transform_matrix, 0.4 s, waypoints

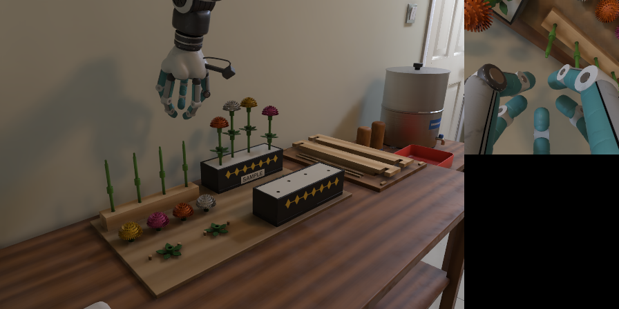R 814 -176 251, 29 -10 -95, 59 80 9, 32, tips 0 -24 147, 23 -8 147, 14 19 147, -14 19 147, -23 -8 147. Base. Camera 278 477 441, 49 -80 -34, -86 -51 -2
matrix: -0.756 0.586 0.290 0.814 0.585 0.805 -0.102 -0.176 -0.293 0.093 -0.952 0.251; gripper: 0.032; thumb: 0.000 -0.024 0.147; index: 0.023 -0.008 0.147; middle: 0.014 0.019 0.147; ring: -0.014 0.019 0.147; little: -0.023 -0.008 0.147
base: 0.000 0.000 0.000

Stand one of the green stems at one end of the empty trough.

matrix: -0.754 0.586 0.297 0.817 0.584 0.805 -0.104 -0.181 -0.300 0.095 -0.949 0.182; index: 0.024 -0.008 0.147; middle: 0.015 0.020 0.147; ring: -0.014 0.020 0.147; little: -0.024 -0.008 0.147
